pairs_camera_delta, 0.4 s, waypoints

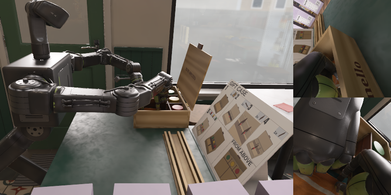R 59 58 1172, -1 92 40, -3 -40 91, 0, tips 16 40 123, 16 55 124, 7 45 63, -10 43 56, -22 42 51. L -21 59 1165, 24 88 40, -17 -37 91, 0, tips 14 -39 123, 17 -54 124, 7 -45 63, -10 -43 56, -22 -42 52. Base. Camera 1347, 4 -92 -38

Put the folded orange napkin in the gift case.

R: position x=+0 y=+2 z=+3 thumb thumb_x=+1 thumb_y=+13 thumb_z=-5 index index_x=+2 index_y=-13 index_z=-5 middle middle_x=+0 middle_y=+0 middle_z=+0 ring ring_x=-1 ring_y=+0 ring_z=+0 little little_x=+0 little_y=+0 little_z=+0 | L: position x=+0 y=+2 z=+3 rotation rx=+0.1 ry=+0.0 rz=-0.1 thumb thumb_x=+2 thumb_y=-4 thumb_z=-1 index index_x=+0 index_y=+3 index_z=-1 middle middle_x=+0 middle_y=+0 middle_z=+0 ring ring_x=+0 ring_y=+1 ring_z=+0 little little_x=+0 little_y=+0 little_z=-1
